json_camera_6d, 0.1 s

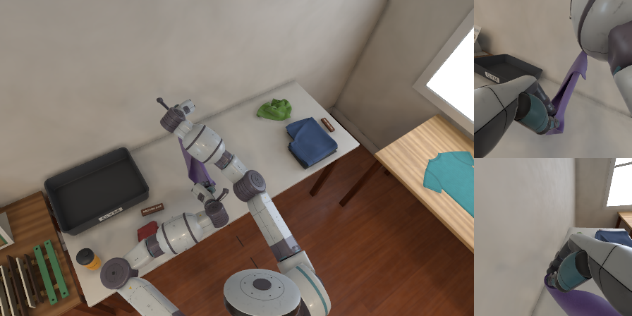R -294 -240 1498, -46 -2 89, 78 -49 40, 0, tips 22 47 153, 30 64 155, 6 58 154. L -139 131 1459, 20 -21 96, 93 34 -13, 0, tips 20 -45 154, 26 -62 154, 7 -58 153. Base. Camera 1546, 8 -54 -84
{"right": {"position": [-0.294, -0.240, 1.498], "rotation": [-0.430, -0.870, -0.241, 0.775, -0.492, 0.395], "gripper": 0.000, "thumb": [0.022, 0.047, 0.153], "index": [0.030, 0.064, 0.155], "middle": [0.006, 0.058, 0.154]}, "left": {"position": [-0.139, 0.131, 1.459], "rotation": [0.295, -0.918, -0.264, 0.933, 0.336, -0.126], "gripper": 0.000, "thumb": [0.020, -0.045, 0.154], "index": [0.026, -0.062, 0.154], "middle": [0.007, -0.058, 0.153]}, "base": [0.000, 0.000, 0.000]}

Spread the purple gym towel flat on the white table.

{"right": {"position": [-0.293, -0.242, 1.498], "rotation": [-0.426, -0.871, -0.245, 0.776, -0.490, 0.396], "gripper": 0.000, "thumb": [0.025, 0.074, 0.142], "index": [0.029, 0.046, 0.147], "middle": [0.006, 0.052, 0.150]}, "left": {"position": [-0.137, 0.132, 1.459], "rotation": [0.299, -0.917, -0.263, 0.932, 0.341, -0.127], "gripper": 0.001, "thumb": [0.024, -0.075, 0.142], "index": [0.028, -0.043, 0.147], "middle": [0.007, -0.053, 0.150]}, "base": [0.001, -0.028, 0.002]}
